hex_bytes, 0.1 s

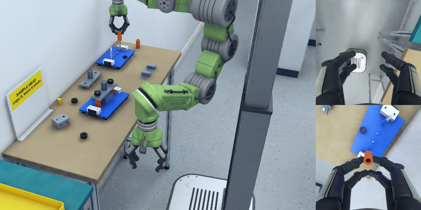R -189 819 1859, 0 100 0, -98 0 -19, 16, tips 18 -16 147, 18 16 147, -18 5 143, -18 -8 143. L -18 850 893, 0 100 0, -99 0 17, 60, tips 18 38 147, 18 -38 147, -18 -38 147, -18 38 147. Base. Camera 1836, 1 57 82, 100 -2 0

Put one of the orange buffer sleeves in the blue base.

80280187D800800800FEC800800800800800800800800800800800800800800800800800800859800800800800800800800800800800800800800800800
